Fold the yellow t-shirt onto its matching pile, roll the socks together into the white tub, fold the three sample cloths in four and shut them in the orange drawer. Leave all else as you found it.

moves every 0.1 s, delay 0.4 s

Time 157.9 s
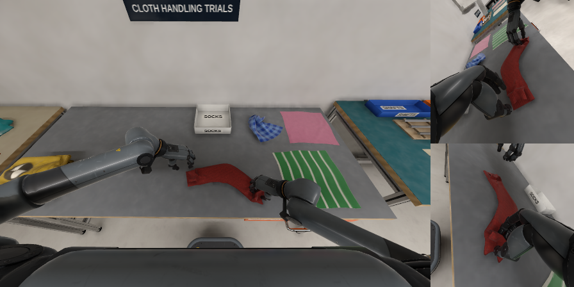C552 R554659303499600501429499570025t517526624i525568624m506567624r486567621e628581223 L472638324500600500405500469036t517479623i526427625m506427625r485427621e386574258 E500552

R500504500t500504500i500496500m500496500r500495500
R500504500t500505500i500495500m500495500r500495500
R500504501t500505500i500495500m500495500r500495500
R500504501t500505500i500496500m500496500r501494500
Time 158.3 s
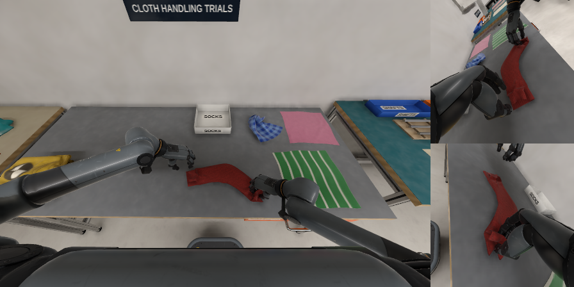C552 R553659304499600501429499570016t517531624i525564625m506562624r486561621e628582224 L472638324500600500405500469036t517479623i526427625m506427625r485427621e386574258 E500552

R500505500t500505500i500495500m500495500r501494500
R500504500t500506499i500495500r501494500
R501504500t500506499i500495500m500495500
Rt500503499i499494500m500495500
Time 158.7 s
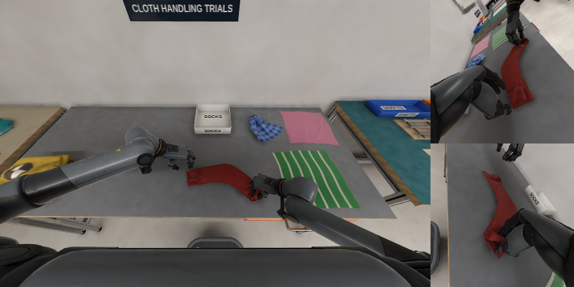C552 R553659305499600501429499570006t517535624i524558625m506557624r487555621e627583224 L472638324500600500405500469036t517479623i526427625m506427625r485427621e386574258 E500552

Rt500504499m500499500
Rt502519494i499491496m500495498
Rt504533486i499484492m500492495
Rt506543479i498479489m500489494
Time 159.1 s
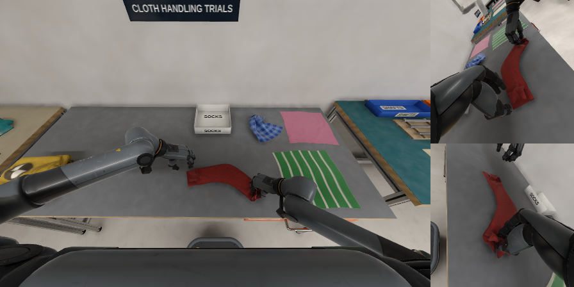C552 R552659305499600501429499570003t517535625i524554625m506554625r487548622e627584225 L472638324500600500405500469036t517479623i526427625m506427625r485427621e386574258 E500552

Rt506541479
Rm500488494
hold
hold
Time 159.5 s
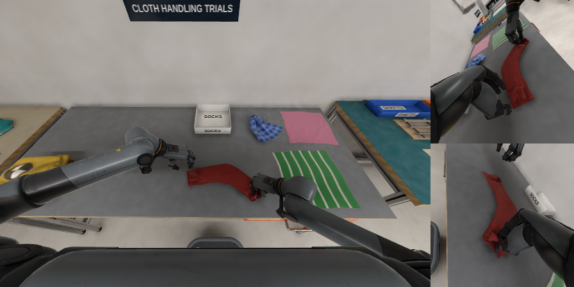C552 R552659305499600501429499570000t516537624i524553625m506554625r487548622e627584225 L472638324500600500405500469036t517479623i526427625m506427625r485427621e386574258 E500552

R501502500498500498500 L498496502500498500500
R500497501496500496500 L493491503500496500500
R499493502495500495500 L489488504500493500500
R498489503494500494500 L486486505500492500500
R497488502493500493500 L485484507500491500500
R497489503492500492500 L484483507500490500500
R496491505492500492500 L482483508500488500500
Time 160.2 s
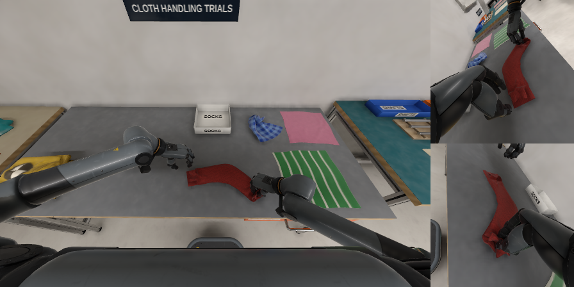C552 R552658305502600498429503570000t516537624i524553625m506554625r487548622e627584227 L471636324500600500406500466036t517479623i526427625m506427625r485427621e385572257 E500552

R495493505491500491500 L481483509500487500500
R494494506491500490500 L479483510500487500500
R493495507490500490500 L478483512500486500500
R493496507490500490500 L477483513500484500500
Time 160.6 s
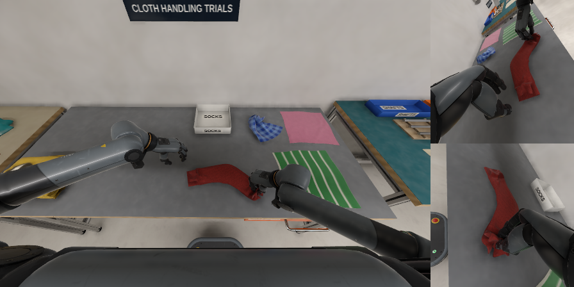C552 R552654306512599488430517569000t516537624i524553625m506554625r487548621e627585235 L465630327500600500412500453036t517479623i526427625m506427625r485427621e382566254 E500552

R492496508490500490500i498478489 L477484513500484500500
R492498508490500490500 L478486511500485500500
R492499508490500490500 L481489509501487500500
R492500508490500490500 L484492508500489500500
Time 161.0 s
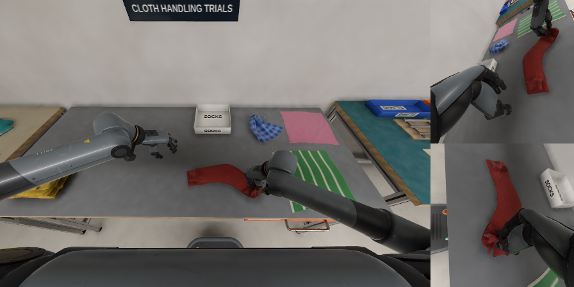C552 R550651308526593475434536566000t516537624i524553625m506554625r487548621e623590247 L456622331500600500423500437036t517479623i526427625m506427625r485427621e380558250 E500552

R493501507491500491500 L486494507500490500500
R493503506492500492500 L487496505500491500500
R494504505492500492500 L489496504501493500500e500490496
R495504505493500492500 L492496503500495500500e500491498
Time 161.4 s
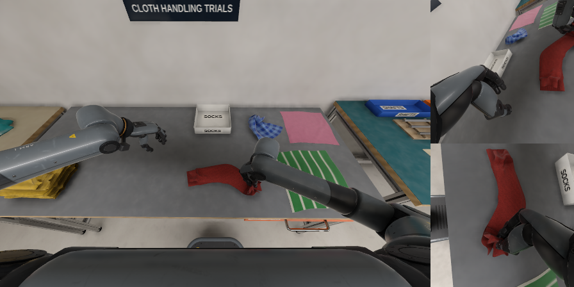C552 R547650311539584462440555559000t516537624i524553625m506554625r487548621e615594262 L446616336500600500439500421036t517479623i526427625m506427625r485427621e379550246 E500552

R495505505493500493500 L493498502500495500500
R495505505494500494500 L494499502500496500500
R496505504495500495500e489496514 L496500501500497500500
R498503502497500497500e494494511 L498499500
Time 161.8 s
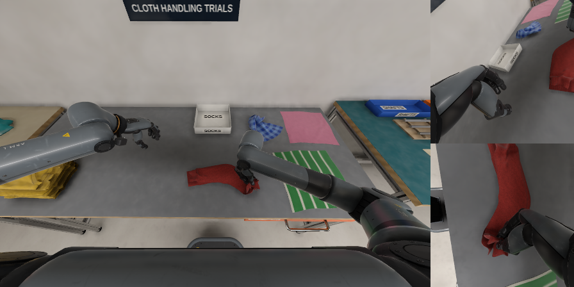C552 R544650313549572451449569551000t515537624i524553625m506554625r487548621e607597272 L441614339501600500450501413036t517479623i526427625m506427625r485427621e379546245 E500552

hold
R500500500
hold
L500500500
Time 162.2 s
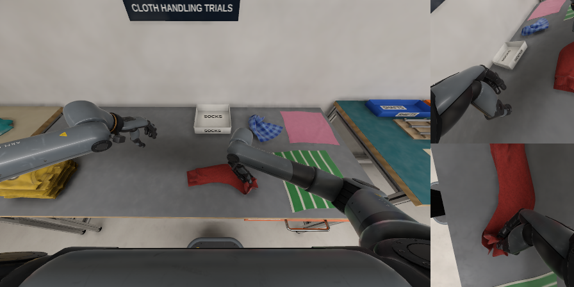C552 R543652315556562445456578544000t515538624i524552625m506554625r487548621e600597279 L438613340500600500455500411036t517479623i526427625m506427625r485427621e379545244 E500552

hold
hold
hold
hold
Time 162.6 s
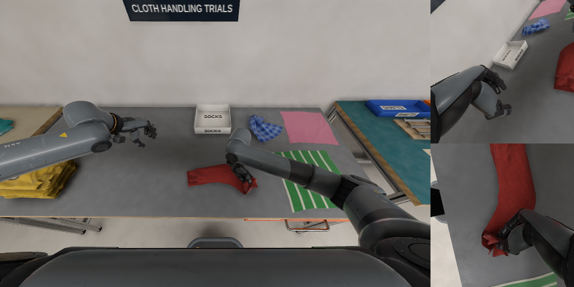C552 R542653315556561444457579543000t515538624i524552625m506554625r487548621e599596280 L438613340500600500455500411036t517479623i526427625m506427625r485427621e379544244 E500552

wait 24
R497501503499500499500
R494503505e493496511
R492503507499499498500e491493514
R492503509498499498500e489494514
R491503508498500499500e488497511
R493503506499500499500
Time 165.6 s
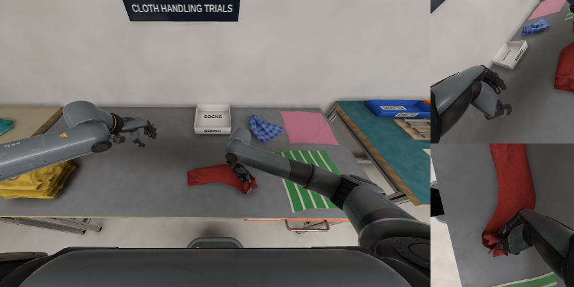C552 R542653315557561444457580543000t515539624i524552625m506555626r487548621e599596281 L438613340500600500455500411036t517479623i526427625m506427625r485427621e379544244 E500552

R496502503
hold
hold
R501500500
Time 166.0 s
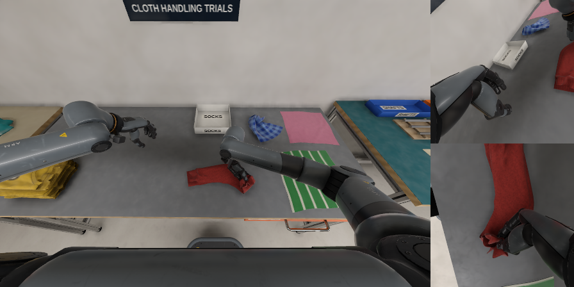C552 R538654319558558443459582540000t515539624i524552625m506555626r487548621e594594286 L438613340500600500455500410036t517479623i526427625m506427625r485427621e379544244 E500552

hold
hold
hold
Rt505526488i499489494m500496496r499508501
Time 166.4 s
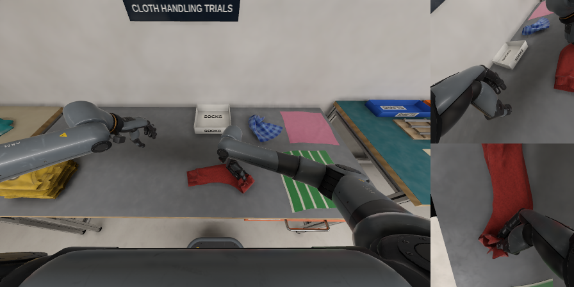C552 R537655319559557443459582540000t515539624i524552625m506555626r487548621e593594287 L438613340500600500455500411036t517479623i526427625m506427625r485427621e379544244 E500552

R500499500500501500500t503497499i501513501m500512500r498520502
R500499501t502473500i503529500m500523499r497534500
R499499501t502465501m500527500
Rt500472500i502521499m500522499
R499501500t500489499i501511499m500521499r499508498
